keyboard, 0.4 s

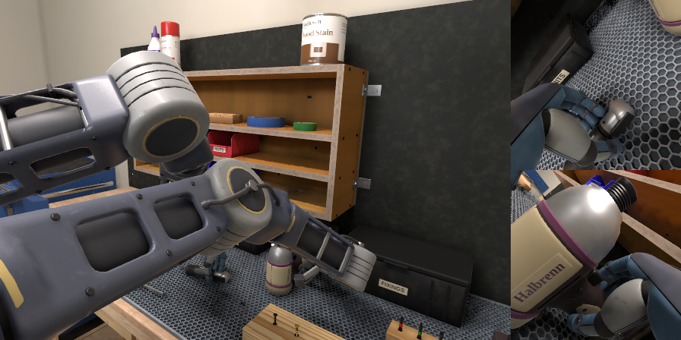R 120 393 713, -17 82 55, -25 -57 78, 40, tips 13 11 104, 18 60 105, 4 67 105, -11 68 102. L -90 420 696, 0 100 0, -37 0 -93, 33, tips 13 -16 104, 18 -62 105, 3 -61 105, -10 -61 102. Camera 439, 1 22 98, 100 -3 0

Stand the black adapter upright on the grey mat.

R> x15 L> a2 r1 w1 z3 thumb 0 -3 0
